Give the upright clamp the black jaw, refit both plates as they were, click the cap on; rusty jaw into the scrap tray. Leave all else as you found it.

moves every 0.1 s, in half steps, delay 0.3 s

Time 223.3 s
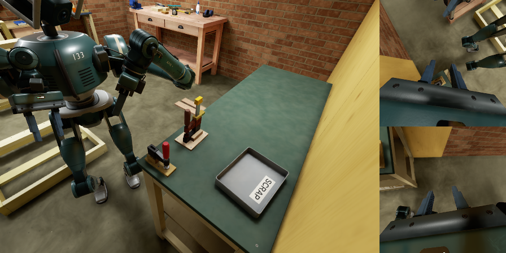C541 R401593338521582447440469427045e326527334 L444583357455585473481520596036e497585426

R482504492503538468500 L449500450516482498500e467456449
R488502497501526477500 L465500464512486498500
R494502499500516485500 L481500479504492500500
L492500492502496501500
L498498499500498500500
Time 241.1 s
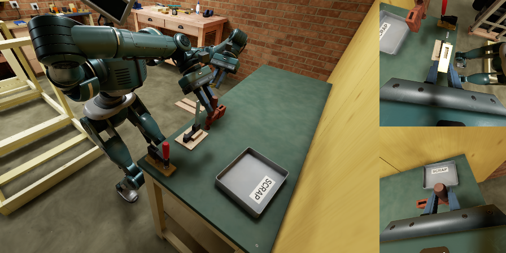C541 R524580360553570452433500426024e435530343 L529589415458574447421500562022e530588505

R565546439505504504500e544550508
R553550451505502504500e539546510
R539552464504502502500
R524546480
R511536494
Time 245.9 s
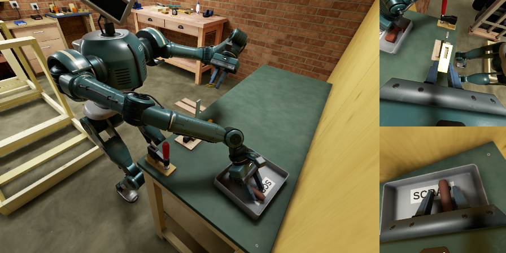C541 R562636322547575454428502430047e464578356 L529589415458574447421500562022e530588505

R492442503500496500500
R479424508500486500500
R460420511500474500500e442416427
R442430519502462501500e418422417
R428440526501454503500
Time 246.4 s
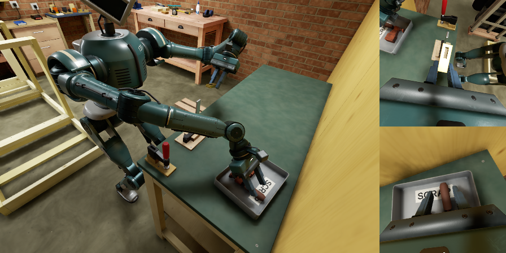C541 R561627322548575455430501428048e462573353 L529589415458574447421500562022e530588505

R424442531499448502500
R419442531500446500500
R416444529502446501500
R411450525501444503500
R406458521499442502500
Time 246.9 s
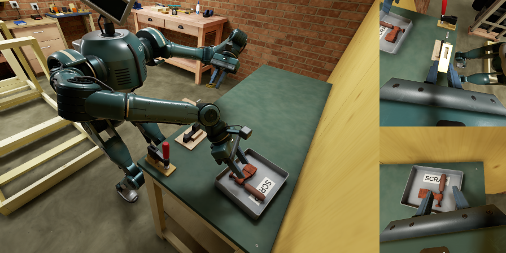C541 R544609328561576476463500407048e440555332 L529589415458574447421500562022e530588505

R401466519500442500500
R398476515500442500500
R395486512500442500500
R393494507502444501500
R393502502502444501500
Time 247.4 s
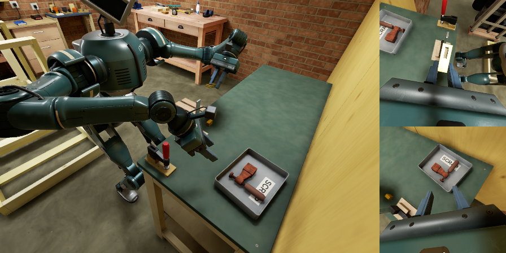C541 R518597334564576509514500401048e411556320 L529589415458574447421500562022e530588505

R392506500500444500500e428524500
R400516505500446500500e440520503
R419532518500452500500e462518503
R446546525501464503500
R479542524501480503500
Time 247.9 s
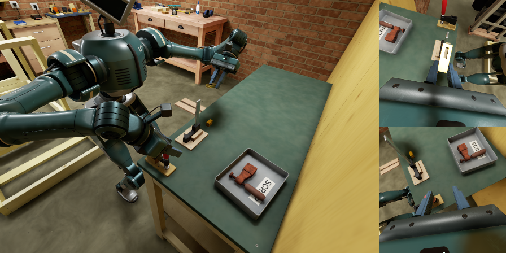C541 R489597336551576539561499421048e388564317 L529589415458574447421500562022e530588505

R501530518
R504514510500498500500
R501504503
hold
hold
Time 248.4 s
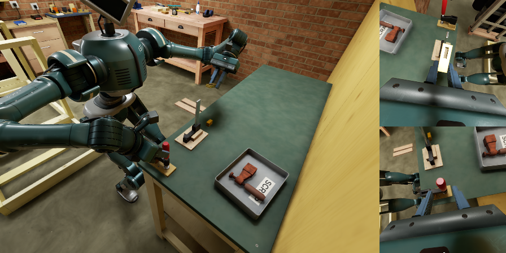C541 R481606341541577550577500437048e383568317 L529589415458574447421500562022e530588505

hold
R506510507
R512522514
R514530519
R516532520497500501500
R514528519
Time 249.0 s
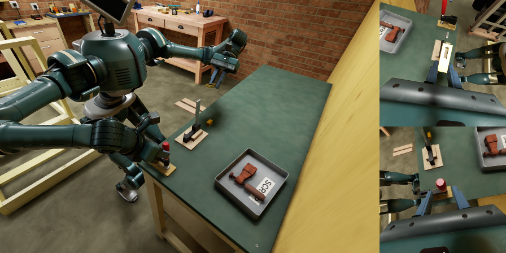C541 R481608342541577550578500437048e384568317 L529589415458574447421500562022e530588505

R511524515
R508520512
R509516510
hold
R501502503
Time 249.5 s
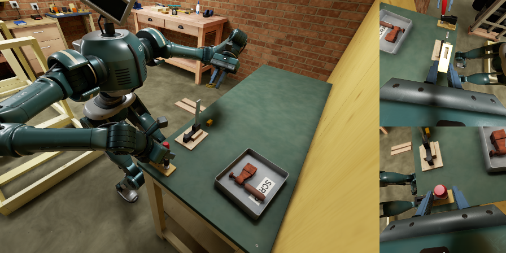C541 R485616347540577549578499437048e388569316 L529589415458574447421500562022e530588505

hold
hold
R501500498500500500460
R501500498500500500460
R500500500500500500460
R499500502500500500466
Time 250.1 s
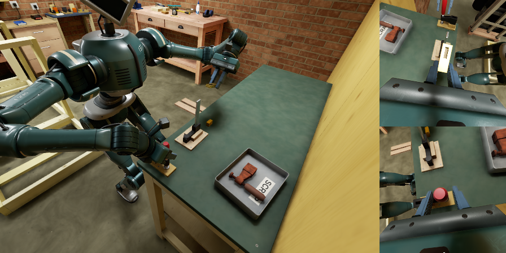C541 R486617348540577549578499437048e389570316 L529589415458574447421500562022e530588505

hold
hold
hold
hold
R500486500
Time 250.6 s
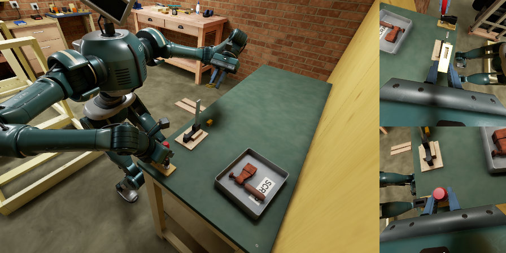C541 R486617348540577549578499437024e389570316 L529589415458574447421500562022e530588505

R500472500
R500458500
R501448498
R502432501502504501500
R505416509502512501500
R511406520500526500500e496462505
R519408528500540500500
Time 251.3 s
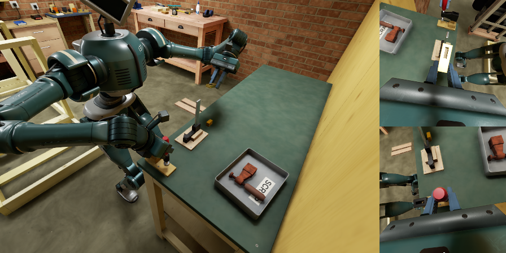C541 R486610348540578549578499437024e389568316 L529589415458574447421500562022e530588505

R522424535500554500500
R524444541502562501500
R526458541502564501500
R524468541502564501500
R522470540502566501500
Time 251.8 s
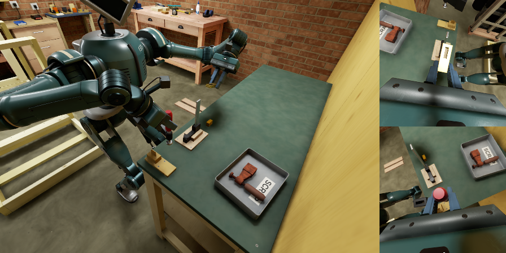C541 R490587353553578534555499417024e389559318 L529589415458574447421500562022e530588505

R520470539502566501500e560422532
R520470539502566501500e570416545
R519470538503566499500e576418556
R517470537501564498500e578422568
R516474539500560500500e576430576
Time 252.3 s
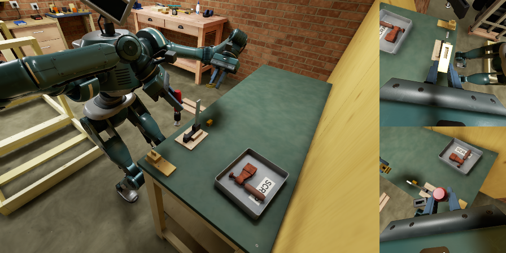C541 R496578363564577501504499400024e401542323 L529589415458574447421500562022e530588505

R519488538503548499500e568450570
R517504536503534499500
R515514526501518498500
R513516521501508498500
R508510512
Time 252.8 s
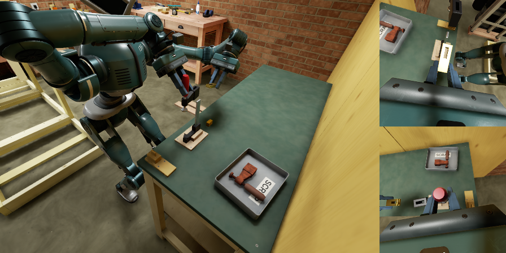C541 R502571375553577464445499417024e421523341 L529589415458574447421500562022e530588505

hold
hold
hold
hold
R496502500500502500500
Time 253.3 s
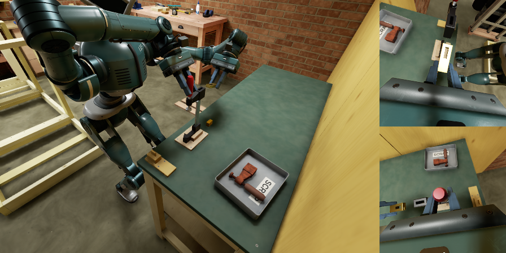C541 R505575380550576460438500422024e429521346 L529589415458574447421500562022e530588505

R494508499500504500500
R496510500
R497512501
R497512501
R499510502
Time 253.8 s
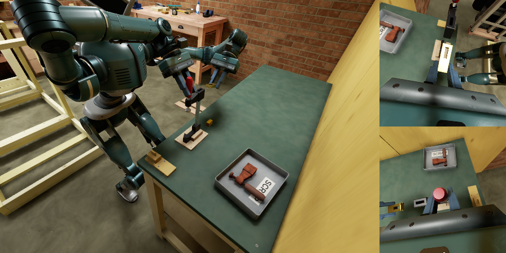C541 R504576380549577459436499423024e429521346 L529589415458574447421500562022e530588505

R499506502
hold
hold
hold
R500512500
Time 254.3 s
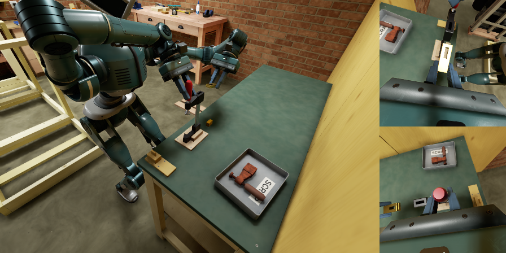C541 R504579380549577459436499423024e430522346 L529589415458574447421500562022e530588505

R500530500
R497548501
R497558501
R497562501e523518501
R497562501e524518504
R497560501502500501500e525522502
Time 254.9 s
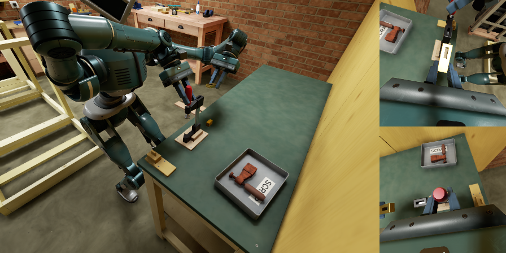C541 R504586380549576458436499423024e432524346 L529589415458574447421500562022e530588505

R497558501e525524502
R497544501
R497530501
R499520502
R499514502
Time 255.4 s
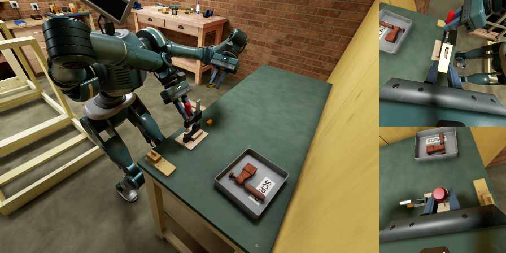C541 R504603380549577459436500423024e439530346 L529589415458574447421500562022e530588505

R500506500
hold
hold
R498502499500500500526
hold
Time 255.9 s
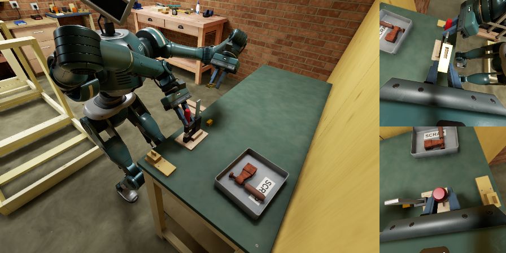C541 R504609380549577459436500423024e442533346 L529589415458574447421500562022e530588505

R500502500
hold
hold
hold
hold
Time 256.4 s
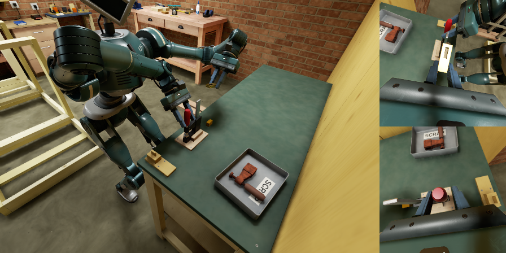C541 R504609380549577459436500423050e442533346 L529589415458574447421500562022e530588505

hold
R499498502
R493490506 L493498491503500497500
R485476511 L483500478510500491500
R473460517 L472500464517498485500
R464446519 L463500454520498483500
R452438510e455462498 L462500451521500481500
R445436496e439464489 L466502457518500484500
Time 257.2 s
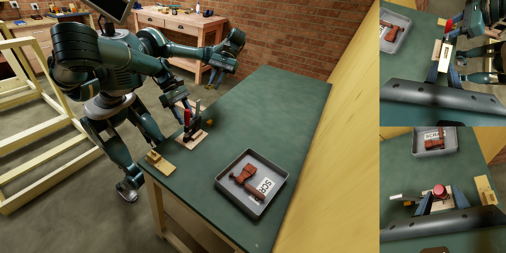C541 R502605382549577459436500423050e441532346 L527589412461578451421500562022e531586502

R447440486 L475510468511498489500
R452450484 L484516480507498494500
R465464485 L494512493
R478476491
R489488495 L500500500
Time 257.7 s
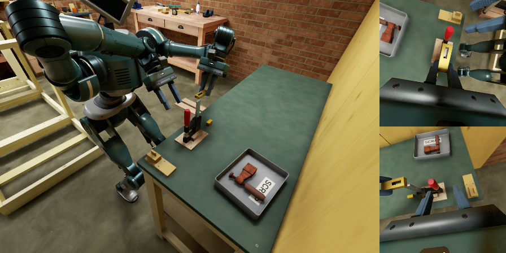C541 R488589382550577459436500423050e427523344 L518591401473589464421501561022e532579487

hold
hold
hold
hold
L500500500501502503500
L500502500
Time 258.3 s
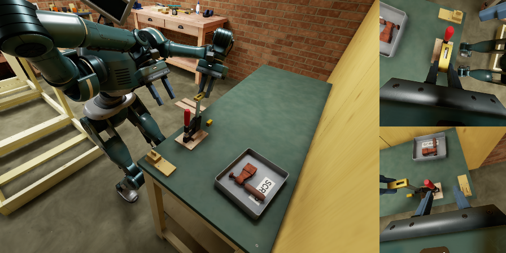C541 R484585380549577459436500423050e420522341 L517592400474590465421501561022e532579485

L500508500
L500510500502500501500
L500512500
L500512500
L500508500
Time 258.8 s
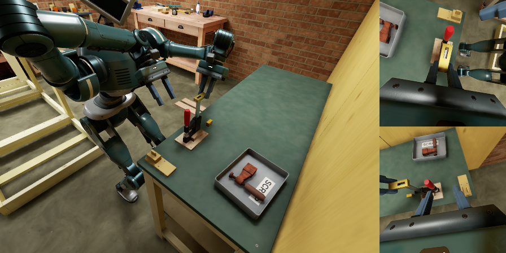C541 R484585380549577459436500423050e420522341 L517593400472590465421500562022e532580485

hold
hold
L500512500e501500509
L500528500
L500544500
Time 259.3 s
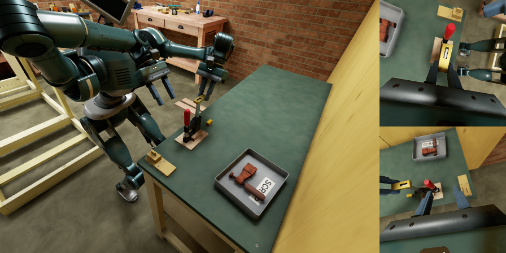C541 R484585380549577459436500423050e420522341 L517595400472590466421499562022e532581485

L500552500
L500554500
L500552500
L500540500
L500528500
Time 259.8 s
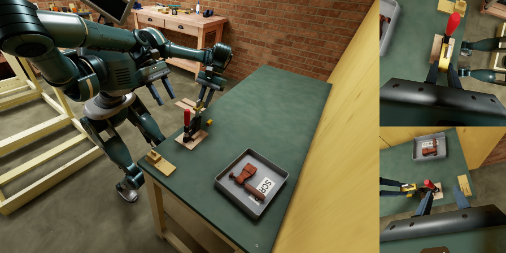C541 R484585380549577459436500423050e420522341 L517606400472590466421499562022e532585488

L500520500
L500514500
L500506500
hold
hold
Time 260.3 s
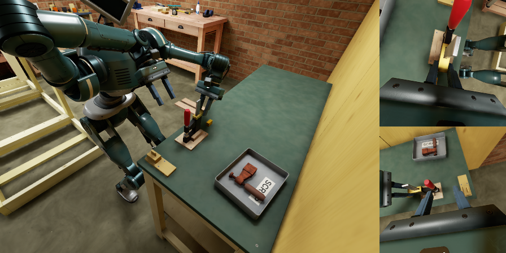C541 R484585380549577459436500423050e420522341 L517615400473590466421499562022e531590490

L500500500500502500518
hold
hold
hold
hold
hold
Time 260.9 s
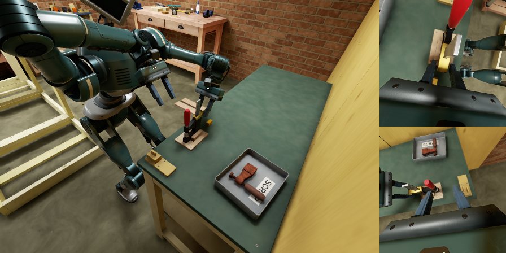C541 R484585380549577459436500423050e420522341 L517615401472590466422499562038e531591490

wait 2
L504500506
L515500517
L527508533
L541518548
L544536549
L539556536
L528558521
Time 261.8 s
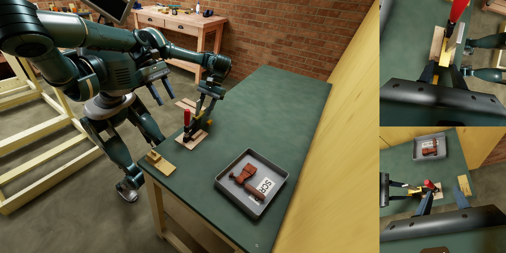C541 R484585380549577459436500423050e420522341 L520616404472590466422499562040e531591494

L515546511
L507528503499500497500
hold
hold
hold
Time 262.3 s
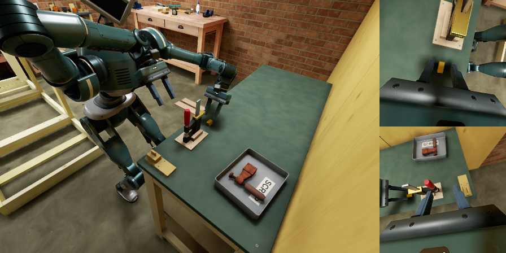C541 R484585380549577459436500423050e420522341 L529628413472590466422499562040e529596503

hold
L500500500
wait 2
L499514502
L499528502
L501532503
L501530503
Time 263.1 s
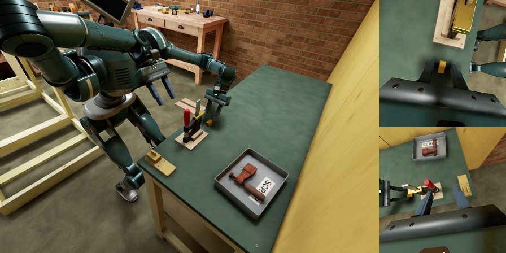C541 R484585380549577459436500423050e420522341 L529630413473590466422501562040e528596503

L500524500
L500520500
L500512500
hold
hold
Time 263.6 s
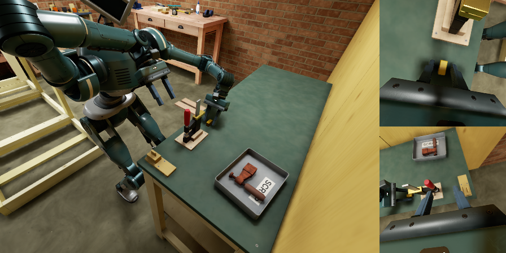C541 R484585380549577459436500423050e420522341 L529638413473590466422500562040e527600504

hold
L500500500500500500460
hold
hold
hold
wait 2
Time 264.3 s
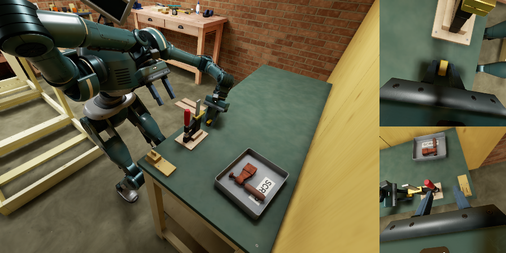C541 R484585380549577459436500423050e420522341 L529639413473590466422500562025e527600504

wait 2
L500482500
L500460500
L500434500e513464495
L500414500e515458491
L499400502
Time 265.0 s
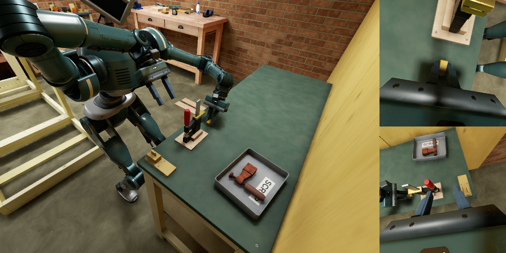C541 R484585380549577459436500423050e420522341 L529638413473590466422500562016e527600504

L499396502
L500394500502500501500
L497394497
L489398489
L478408475
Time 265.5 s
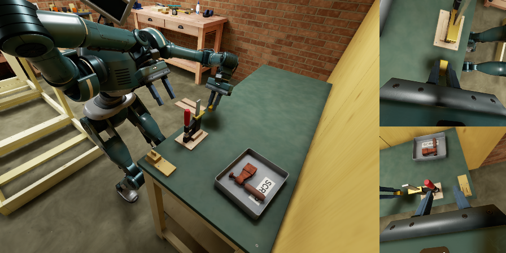C541 R484585380549577459436500423050e420522341 L529614414473590466422501562016e530589502

L459434452
L443462435
L440486431
L447502441
L463514460498498499500
